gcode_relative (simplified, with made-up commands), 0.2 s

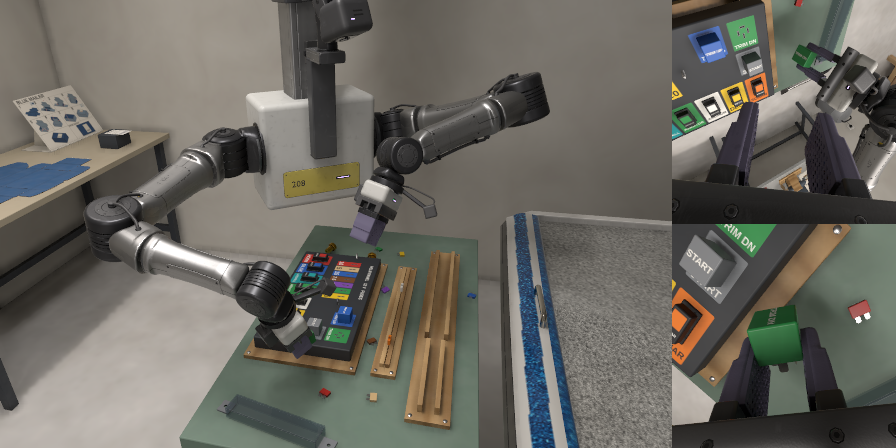R 510 -203 81, -22 34 -91, 95 29 -12, 27. L 446 -33 245, 22 -52 -83, 56 -63 54, 39. Base. Camera 1258 -381 705, -85 30 -44, 35 94 -2

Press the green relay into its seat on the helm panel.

T1 G91 G1 X-13.5 Y40.0 Z26.8 A12.7 B6.6 C6.0 S0.0
T2 G91 G1 X0.4 Y-1.5 Z-2.0 A0.0 B0.0 C0.0 S43.7
